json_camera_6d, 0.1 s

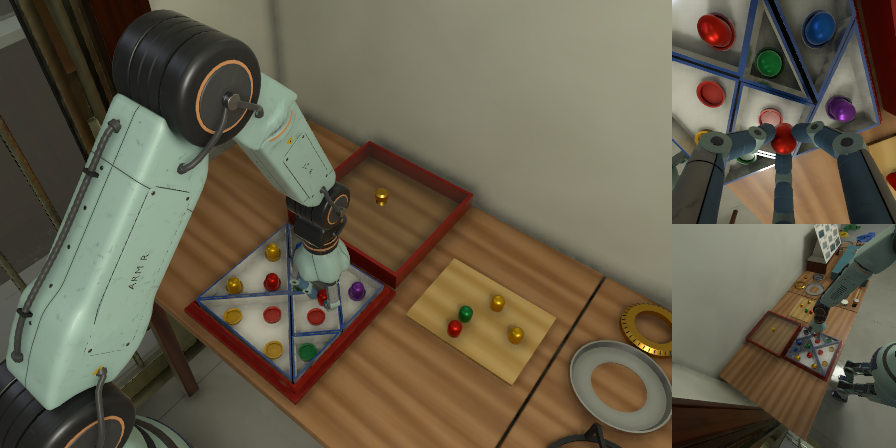R -23 128 1009, 2 66 75, 99 8 -9, 21, tips 0 -18 146, 15 9 146, -18 10 146. Base. Camera 920, -1 -66 -75
{"arm": {"position": [-0.023, 0.128, 1.009], "rotation": [0.116, -0.747, 0.655, 0.993, 0.077, -0.088], "gripper": 0.021, "thumb": [0.000, -0.018, 0.146], "index": [0.015, 0.009, 0.146], "middle": [-0.018, 0.010, 0.146]}, "base": [0.000, 0.000, 0.000]}

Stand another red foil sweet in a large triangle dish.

{"arm": {"position": [-0.080, 0.133, 1.008], "rotation": [0.073, -0.744, 0.665, 0.997, 0.050, -0.053], "gripper": 0.007, "thumb": [0.000, -0.013, 0.144], "index": [0.008, 0.004, 0.143], "middle": [-0.011, 0.007, 0.143]}, "base": [0.000, 0.000, 0.000]}
